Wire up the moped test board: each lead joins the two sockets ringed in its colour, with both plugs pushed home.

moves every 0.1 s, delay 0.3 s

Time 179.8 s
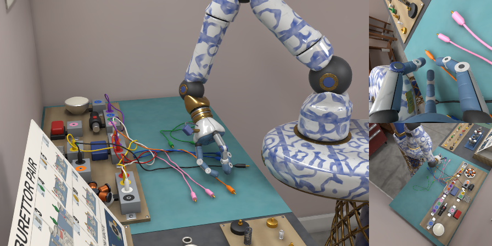C525 R528658516533567433471574560024t500480647i517510647m483510647e542542561

R503506494
R507512488
R507513488
R505512491
R503516494
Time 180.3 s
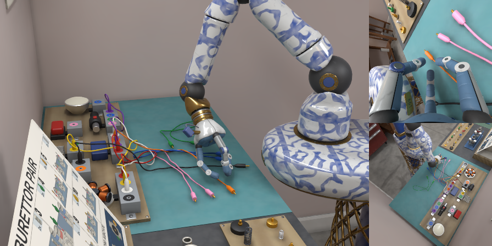C525 R529660514533567434470574560024t500480647i517510647m483510647e540544560

R502519496
R501516497
Ri504509505m496509504
Ri506514506m494514505
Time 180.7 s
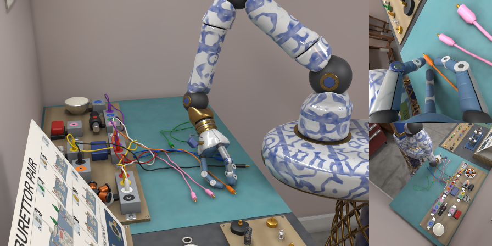C525 R531665511533567433471574560019t500480647i516503644m484502644e537548561

R501508497500500500500i507516507m493516506
Ri508519508m492519507
Ri509521508m491521507
Rt500493500i491508502m509508502
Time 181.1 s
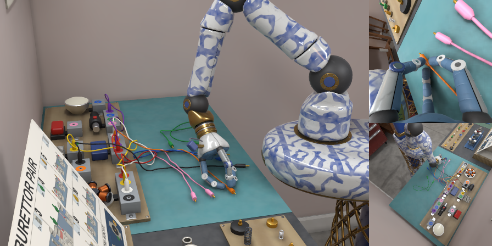C525 R531667511533567433470574560017t500479647i514497642m486497642e537549561

Rt500488499i477500487m522499487
Rt500486499
Rt500497500i483502489
Rt500504500
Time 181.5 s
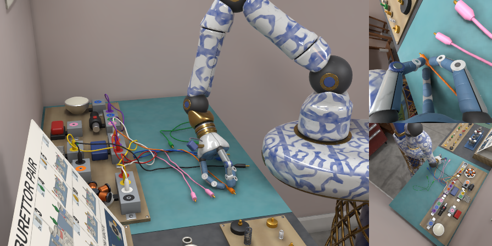C525 R531667511533567433470575560017t500476647i512496642m488496642e536549561

Rt500507501m515503493
Rt500508500
hold
hold
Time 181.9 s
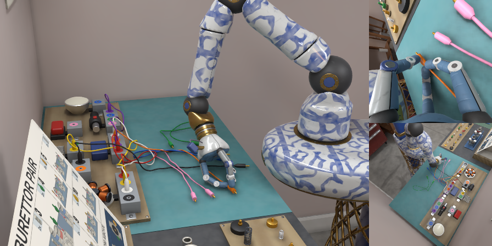C525 R531668511532567433470574560018t500470647i506492637m493493637e536549561

Rt500503499
Rt500505497
Rt500507496
Rt500508495
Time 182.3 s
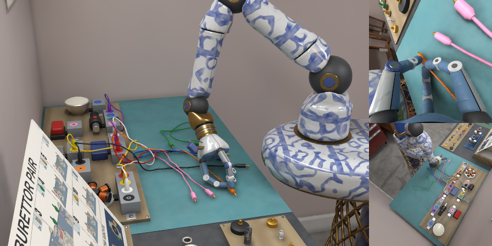C525 R531668511533567433470574560016t500472648i506493637m492493637e536549561

Rt500508496
Rt500508497
R501500498
R499489498500500500500
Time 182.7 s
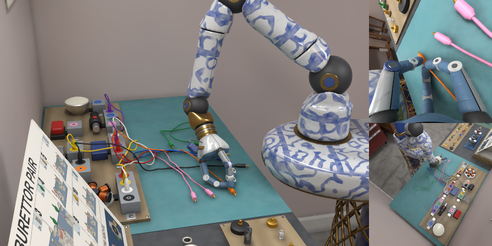C525 R531668511533567433470574560014t500475645i506493637m492493637e536549561

R493475499500499503500
R483460501500497510500t500492505i484499489m516499490
R473454502501494518500t500487506i483498488m517498489
R464454502503492524500t500484506i482498487m518498488
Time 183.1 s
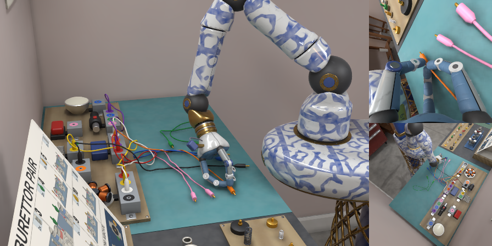C525 R530663510532568434468573560007t500481643i506497638m493497639e539545560

R457458503504490527500t500497501
R451463503506488529500t500504498i481498486m519498487
R448467502508487530500t500507497
R446471502510486531500
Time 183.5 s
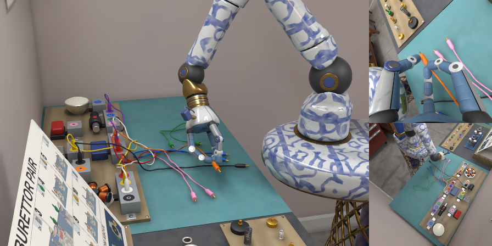C525 R515644511515578439440556558016t500466650i506497638m493497639e554530555

R445475502512485531500
R443479503515484530500
R442483502517484529500
R441487502519484528500
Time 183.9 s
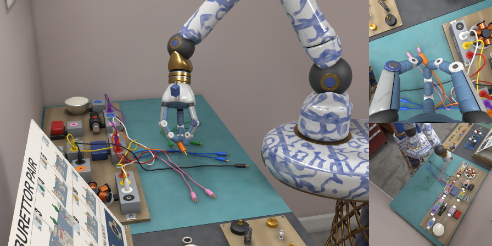C525 R491631512489587452413515547012t500473647i506497638m493497639e561525550

R440492502520484527500
R439497502521485524500
R439504501522486521500
R440513501522488519500
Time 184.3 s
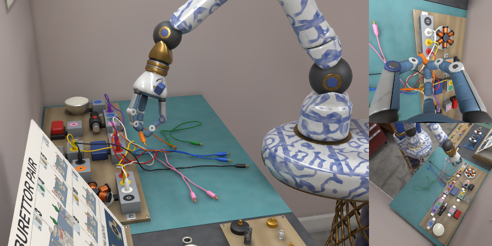C525 R466625514463588470407469522011t500473647i505497638m493497639e557527545

R445522501520490516500
R456533500515492512500
R469537500510495508500
R483532501506498504500
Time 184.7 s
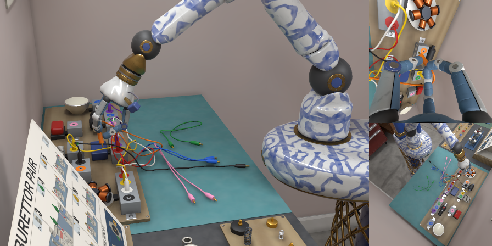C525 R440629514445582487418443491011t500473647i505497638m493497639e544537535

R493522501
hold
R500504501
hold
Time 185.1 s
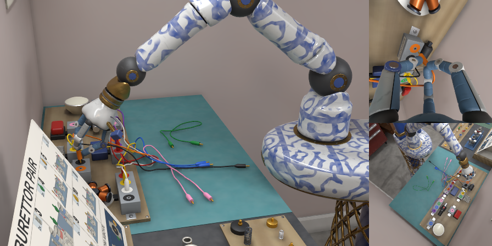C525 R431641514440579492423439481011t500473647i505497638m493497639e536547530

hold
hold
hold
hold
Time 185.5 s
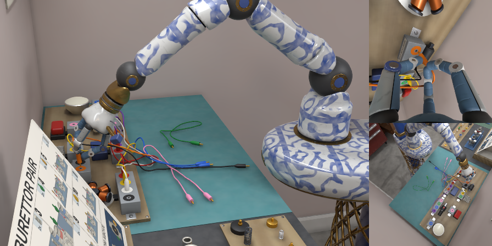C525 R431642514439579492423439482011t500473647i505497638m493497639e536547530

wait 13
R500500500500500501500
R501502502500500504500
R503503503500500506500
R502503502500500505500
R501502501
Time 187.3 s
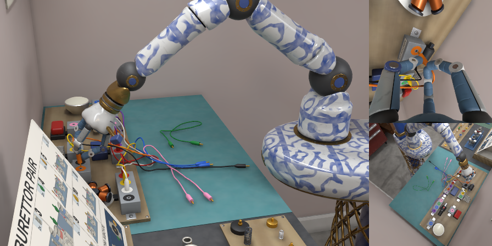C525 R431642515438578492424438482011t500473647i505497638m493497639e536547529

R500504501
R500504501
R500505500
R501505500
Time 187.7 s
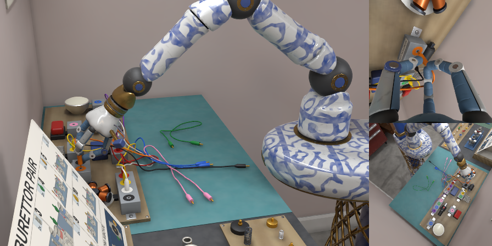C525 R431644515434575492427434482011t500473647i505497638m493497639e536547529

R501504500
hold
Ri481498486
hold
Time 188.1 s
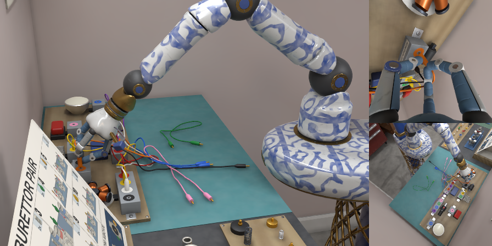C525 R431645515434575492427434482011t500473647i505497638m493497639e536547528

hold
hold
Ri480499485
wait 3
R500503500
R501505500
R502507500
R501509500
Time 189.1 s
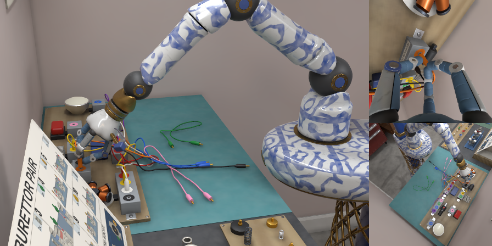C525 R432646515434575492427434482010t500473647i505497638m493497639e536548528

R501511500
R501511500
R502512501
R502513501
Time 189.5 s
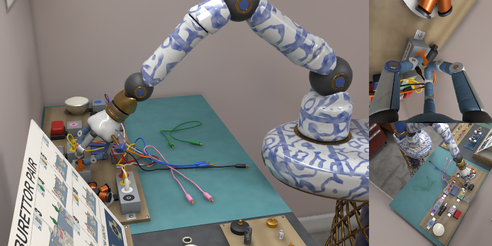C525 R432647515434574492428434482010t500473647i505499638m493499639e535548528

R501513501
hold
hold
R499508500t500506500i512507509m489507508
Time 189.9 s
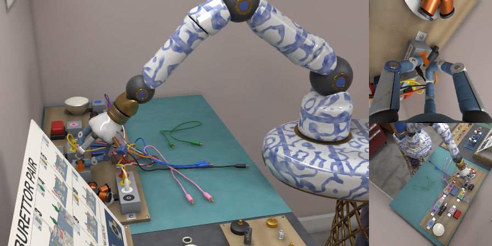C525 R433648515433574492428433482011t500473647i505502638m493503639e535548528

R498504500
R497500500t500506500
R498495500t500505498i499499500m502499500
R505494501t500501500i502501500m497502501
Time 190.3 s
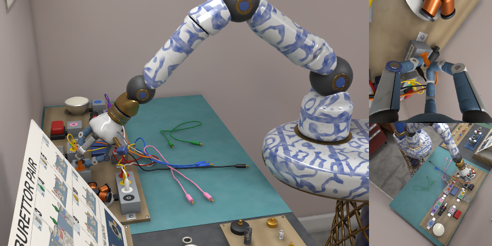C525 R433649516434575492427434482017t500478647i511506644m488507644e535549528

R509497501t500501500m496503501
R512498501m494505502
R514498501m495504502
R509498501
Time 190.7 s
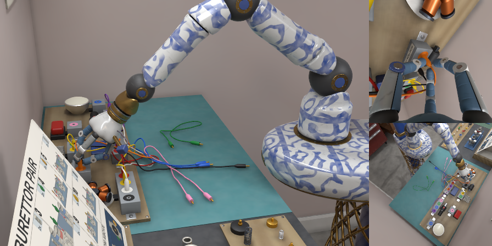C525 R434647516434575492427434482020t500480646i515509646m485508646e536547528

Rm499500500
Rm501499499
R500500500
Rm501499500
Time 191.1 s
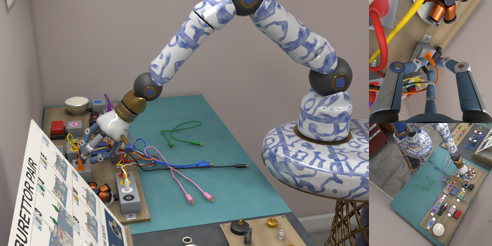C525 R438647516434575492427434482025t500480647i517510646m481512647e538544528

hold
hold
R504490502
R510479505499501499500
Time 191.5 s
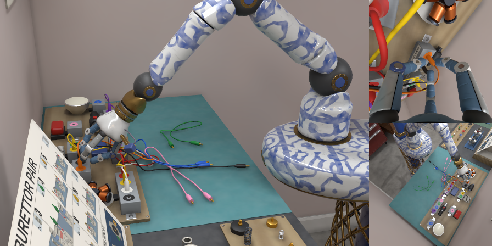C525 R438647516434575492427434482024t500480647i517510646m482510647e538544528

R518469514495503497500
R524467524489506493500
R529472536481510487500
R531479543476513482500
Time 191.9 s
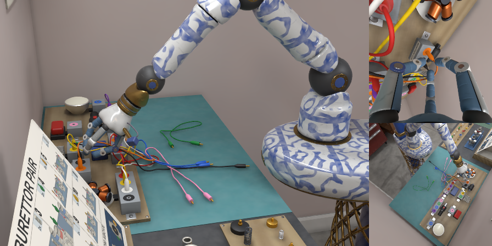C525 R442639519435576491426435485024t500480647i517510646m482510647e543538532

R531487546473516479500
R530494546473518476500
R528500544474519473500
R526505544476520471500
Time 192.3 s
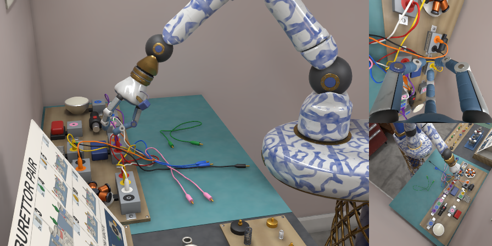C525 R455631535451584477413454518023t500480647i517510646m482510647e552532559

R525509543479520470500
R525512542481520469500
R525516543484519467500
R525520543486519466500
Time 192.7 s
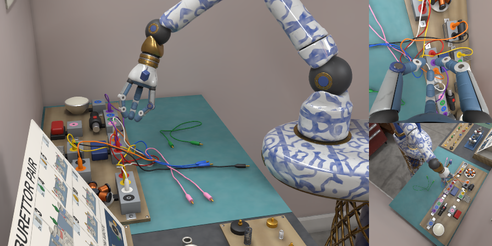C525 R467632553477588458415502552023t500480647i517510646m482510647e552538572

R526526543489518465500
R526532541492517466500
R524537533495513471500
R520538524497509477500
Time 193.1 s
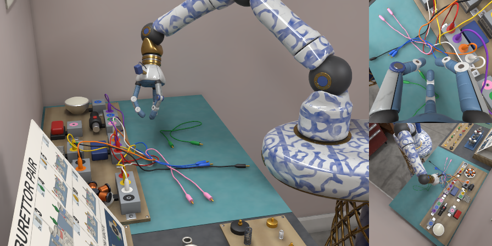C525 R479640571504582443445550567023t500480647i517510646m482510647e544552582

R513531512499505487500
R507522503500502495500
R503511499
R501504499
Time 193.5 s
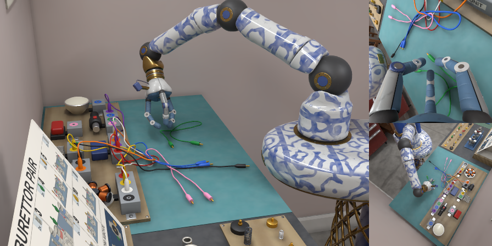C525 R487655581522574437475567570023t500480647i517510646m482510647e537570588

hold
hold
R502506496500499501500
R505512493
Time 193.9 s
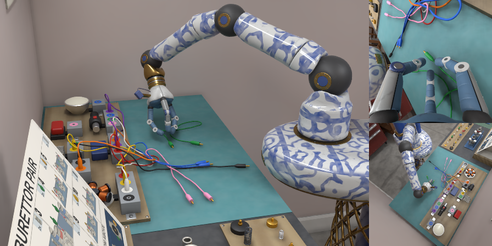C525 R488658581522574437476567570023t500480647i517510646m482510647e537571588

R505513490
R504512491
R502515493
R501518496
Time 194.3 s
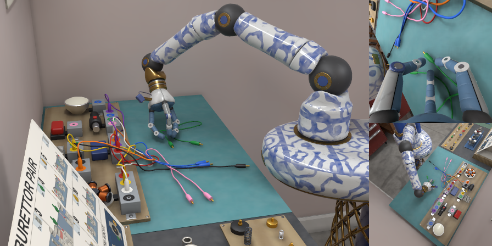C525 R490662579522574437475567570023t500480647i517510646m482510647e537571588

R501515498i502503502
R501512497i503506504m497506503
Ri505509505m497512504
Ri507512506m496515505
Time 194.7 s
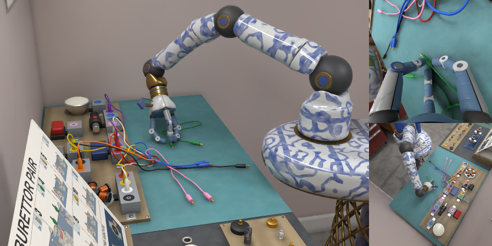C525 R490666578522574437475567570017t500480647i515501643m485500643e536573588

Ri508514506m495517506
Rt500491500i490504500m511504500
Rt500485499i479496487m521497487
Rt500485499m521497487
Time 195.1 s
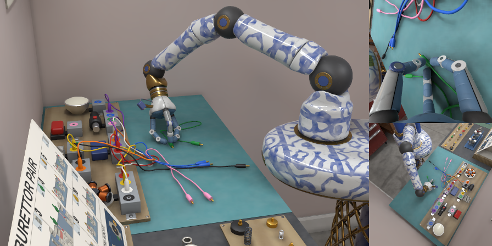C525 R490666577522574437475567570017t500480647i514500643m485499643e536573588

Rt500497500i487500492m514501492
Rt500505501i488503495m514503494
hold
Rt500504500m514502493
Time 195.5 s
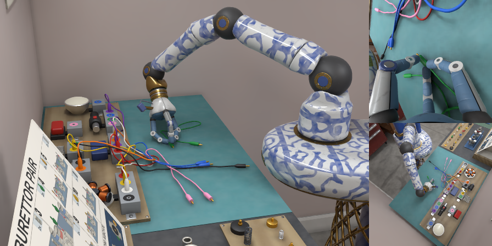C525 R490667577522575437475567570019t500466646i507495638m492495639e536573588

hold
hold
hold
R499493498
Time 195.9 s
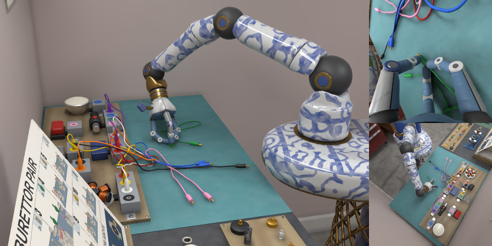C525 R490667577522575437475567570016t500471647i508495639m492495639e536573588

R497480500500499502500
R490465504503496513500
R483456509506493525500
R479457512510490532500
R476462513513488534500
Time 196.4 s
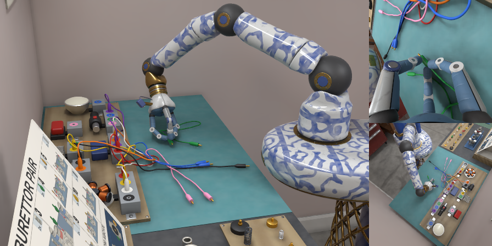C525 R488659578518577439468563571014t500472647i508498640m492497640e538566587

R473467514516486534500e530463496
R472472514518486533500
R471476514521486532500
R470479514524486530500
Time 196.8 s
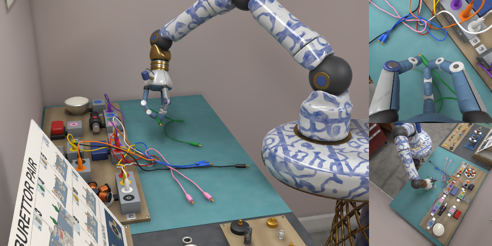C525 R477643583487588455433526570013t500472647i508498640m492498640e550548585

R469483515526486528500
R466487516528486526500
R461493517531487524500
R457500517531489522500
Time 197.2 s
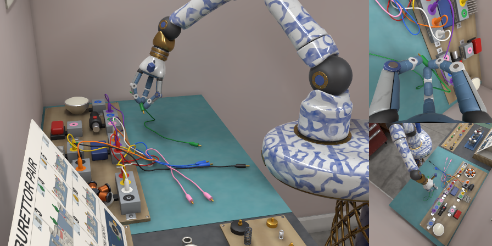C525 R463634590455586478420471552013t500472647i508498640m492498640e558539583

R459515514527492518500
R466526511520495512500
R478528506511498506500
R490523502
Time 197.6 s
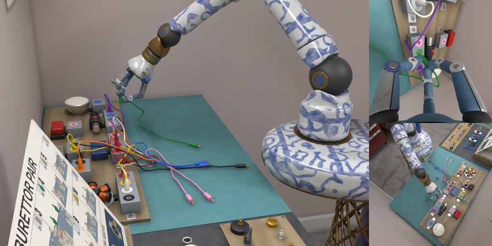C525 R445634598431572503429432518013t500472647i508498640m492498640e554543583

R497513501501500501500
hold
hold
hold
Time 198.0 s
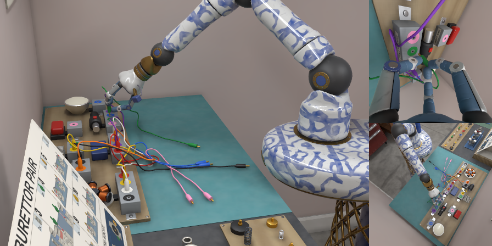C525 R439643600427568508433427509013t500472647i508498640m492498640e548550584

R503503501501500500500
R505505502502500500500
R504505502
R501504501
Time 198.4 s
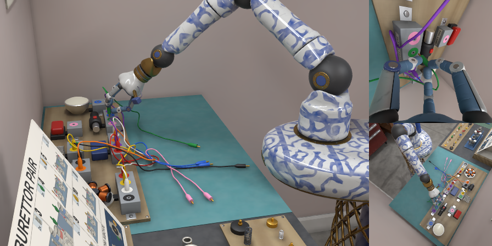C525 R439643600427568508433426508013t500472647i508498640m492498640e548550584

R500505500
R500505500
R501505500
R501505500
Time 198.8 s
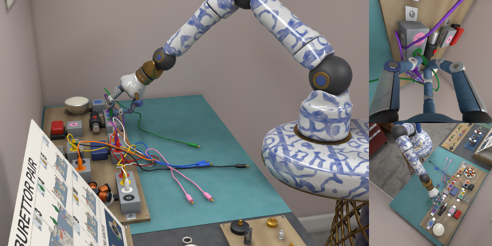C525 R440645600427568509433426507013t500472647i508498640m492498640e548550585

hold
R500503500500500499500
hold
hold
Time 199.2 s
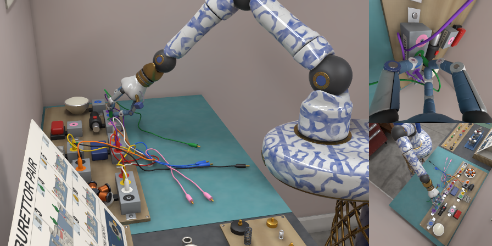C525 R441647600427567509433426507013t500472647i508500640m492499640e547551586

R500505500
R501507500
R501508499
R502509499
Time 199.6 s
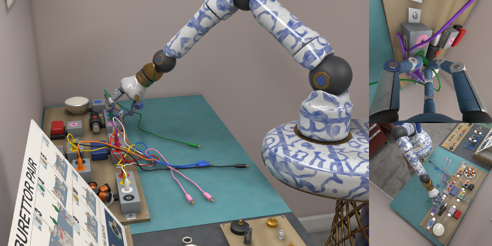C525 R441647600427568509432427507013t500472647i508500640m492499640e547551585

R501511499
R501512500
R501513500
R501514500
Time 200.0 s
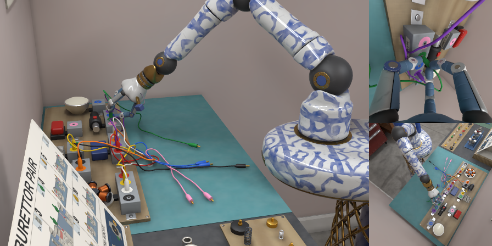C525 R441648600427567510433426507014t500472647i508503641m492503641e547552586

R501512499t500497501
Rt500496502
Rt500493503
Rt500491503
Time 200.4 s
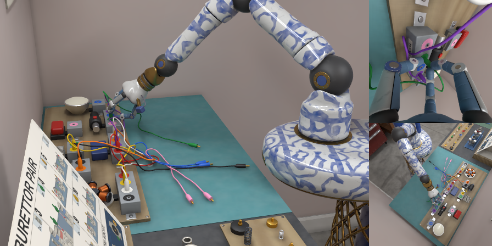C525 R442650600426567510433426507013t500476645i508505641m492504641e547553587

R499510500t500501501i509505505m492505505
R499506500t500504501m491506506
R498502500t500501501m492505505
R497495500t500501499i496497499m504498499
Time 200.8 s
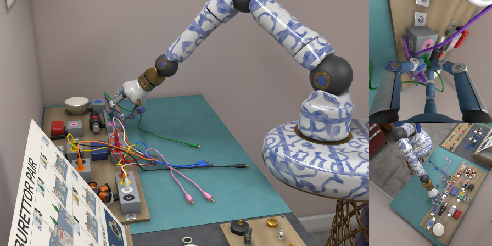C525 R442650600427567510433426507013t500477646i509505641m491505641e547553587

R500493500t500499501i502501501m498501501
R505496499
R509499499
R512498498
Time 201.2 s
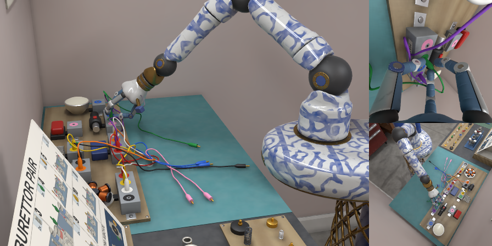C525 R441649600427568509432427507017t500481645i513507645m487508645e547552586

R513498498
R509499499
hold
hold
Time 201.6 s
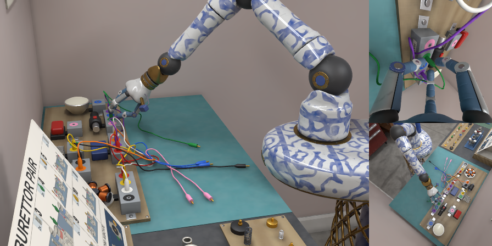C525 R446649599427568509432427507024t500480647i517510646m483510647e550550587

hold
R505488499
R512476497499500499500
R523466494495501491500
R532464491489502482500
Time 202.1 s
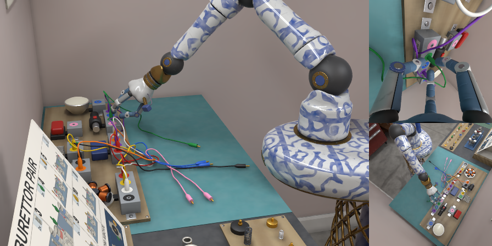C525 R447648599427568509432427507024t500480647i517510646m483510647e552548586

R538470485484503472500
R541482483480504465500
R540494482480505460500
R538504484482505458500
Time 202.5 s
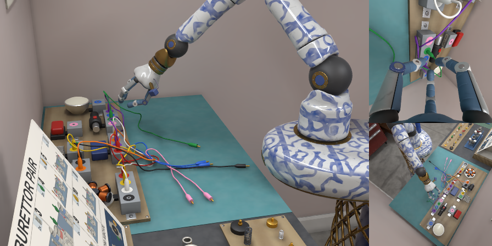C525 R458635596440580503421440516024t500480647i517510646m483510647e559535577

R535513484485506457500
R533520484487506457500
R532527483489506457500
R532533483491505457500
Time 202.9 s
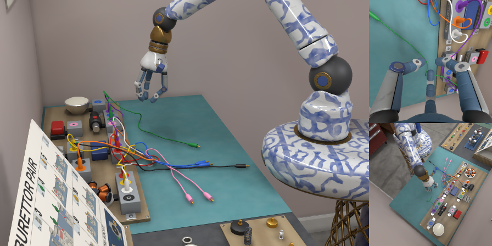C525 R476634588491598481405497531024t500480647i517510646m483510647e549541574

R530539483493503459500
R527542484495502465500
R520536488498501479500
R512524493
